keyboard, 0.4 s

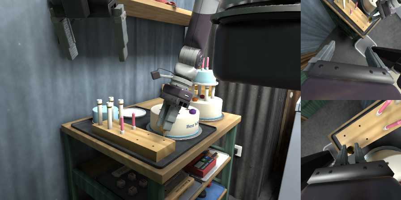R 47 232 597, -35 92 -19, -47 0 88, 24. L -104 11 409, 6 91 42, 99 0 -14, 94. Base. Camera 323, 0 25 97, 100 -2 0

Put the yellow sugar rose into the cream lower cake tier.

R> r23 w9 x3
